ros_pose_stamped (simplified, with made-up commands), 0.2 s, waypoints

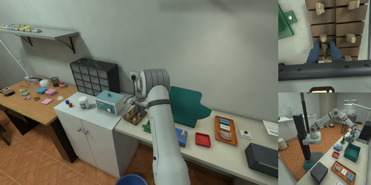R 677 -109 32, -1 0 -100, 79 61 -1, 25. Base. Camera 8 122 692, 79 -26 -56, -31 -95 0
pose: {position: {x: 0.6772, y: -0.1095, z: 0.0317}, orientation: {x: -0.442, y: -0.897, z: 0.003, w: 0.006}}
gripper: {position: 0.0255}
base: {forward: 0.0000, left: 0.0000, turn_left: 0.000}

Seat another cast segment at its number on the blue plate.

pose: {position: {x: 0.6774, y: -0.1095, z: 0.0323}, orientation: {x: -0.442, y: -0.897, z: 0.003, w: 0.006}}
gripper: {position: 0.0205}
